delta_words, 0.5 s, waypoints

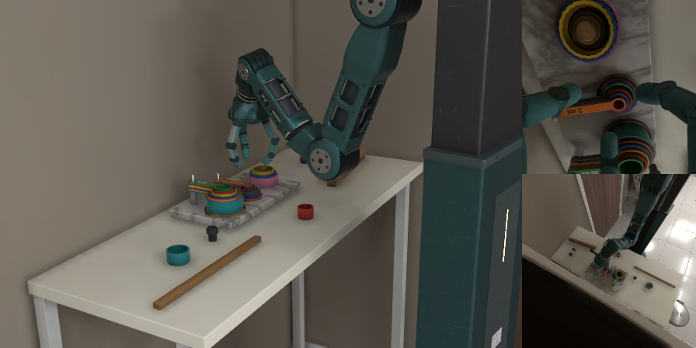R -40 482 1583, 0 100 1, 29 1 -96, 59, tips 0 -38 152, 32 19 152, -32 19 152. Base. Camera 590, -1 31 95, 100 3 0

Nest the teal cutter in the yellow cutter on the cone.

R left 76 down 1 near 178 ccw 11 close 3t500502500i498499501m501500501
